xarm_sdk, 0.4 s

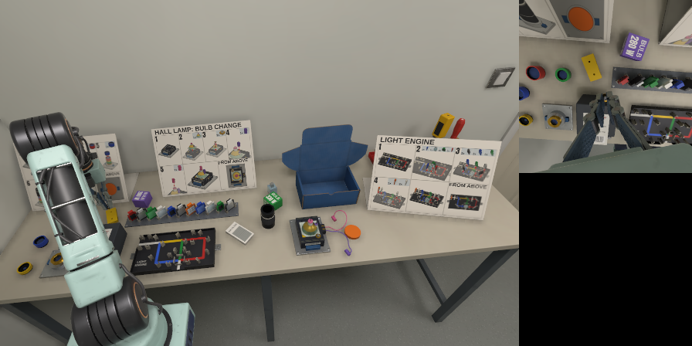R 530 268 139, -1 1 -100, 34 -94 -1, 8. Base. Camera -202 -294 896, 73 -2 -68, -8 -100 -5
arm.set_servo_cartesian([529.9, 267.8, 139.0, -179.5, 0.2, 19.8])
arm.set_gripper_position(46)
base.move(0.0, 0.0, 0.0)

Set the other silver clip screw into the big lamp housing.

arm.set_servo_cartesian([461.9, 211.8, 155.5, -180.0, 1.0, 19.8])
arm.set_gripper_position(3)
base.move(0.0, -0.1, 0.0)
